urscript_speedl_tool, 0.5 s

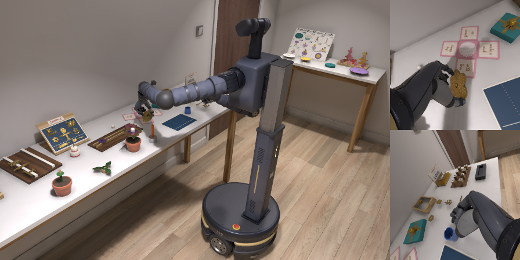R 55 898 2047, -77 48 42, 55 15 82, 0, tips 21 44 81, 18 48 125, 7 44 75, -10 40 66, -22 39 59. L -254 924 1830, 40 91 4, 79 -33 -52, 46, tips 15 -6 124, 15 -89 125, 6 -45 63, -10 -42 56, -22 -42 51. Base. Camera 1005, 2 49 87, 100 -4 0

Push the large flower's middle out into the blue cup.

speedl(in_tool([0.001, 0.000, 0.002, 0.00, 0.00, 0.00]), a=5) # right
rq_move(255) # right
set_thumb([0.000, 0.000, 0.000]) # right
set_index([0.000, 0.000, 0.000]) # right
set_middle([0.000, 0.000, 0.000]) # right
set_ring([0.000, 0.000, 0.000]) # right
set_little([0.000, 0.000, 0.000]) # right
speedl(in_tool([0.233, 0.068, 0.062, -0.31, 0.80, 0.59]), a=5) # left
rq_move(174) # left
set_thumb([0.000, 0.000, 0.000]) # left
set_index([0.000, 0.000, 0.000]) # left
set_middle([0.000, 0.000, 0.000]) # left
set_ring([0.000, 0.000, 0.000]) # left
set_little([0.000, 0.000, 0.000]) # left
set_base([0.000, 0.000, 0.000])
